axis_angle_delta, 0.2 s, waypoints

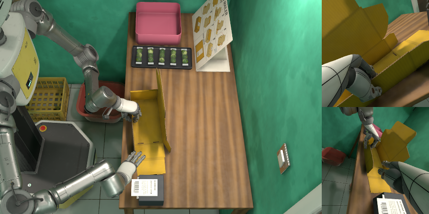R 549 -340 900, 2 5 -100, 39 92 5, 40, tips 30 105 101, 29 155 105, 5 166 110, -19 156 105. L 550 -28 849, 9 1 -100, -99 -10 -9, 5, tips 16 -38 134, 25 -60 136, 7 -58 136, -11 -60 131. Base. Camera 668 -899 2418, 1 52 -85, 100 4 4

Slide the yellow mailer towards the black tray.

right position: 0.0 0.0 0.0; rotation: -0.39 -0.92 -0.02 0.1; gripper: 3.9; thumb: 0.0 0.0 0.0; index: 0.0 0.0 0.0; middle: 0.0 0.0 0.0; ring: 0.0 0.0 0.0
left position: 0.0 0.0 0.0; gripper: 0.1; thumb: 0.1 -0.2 0.1; index: 0.0 0.5 0.0; middle: 0.0 0.3 0.0; ring: 0.0 0.3 0.0
base: 0.0 0.0 0.0
